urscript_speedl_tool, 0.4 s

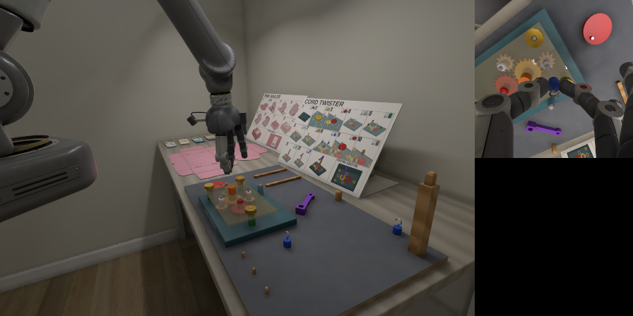R -45 242 672, 1 100 4, 21 -4 98, 12, tips 0 -18 175, 30 96 176, 0 17 178, -30 94 176. Base. Camera 374, -2 32 95, 100 8 0

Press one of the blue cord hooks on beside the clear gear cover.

speedl(in_tool([0.019, -0.029, 0.034, -0.01, -0.02, 0.14]), a=5)
rq_move(255)
set_thumb([0.000, 0.000, 0.000])
set_index([0.000, 0.000, 0.000])
set_middle([0.000, 0.000, 0.000])
set_ring([0.000, 0.000, 0.000])
set_base([0.000, 0.000, 0.000])
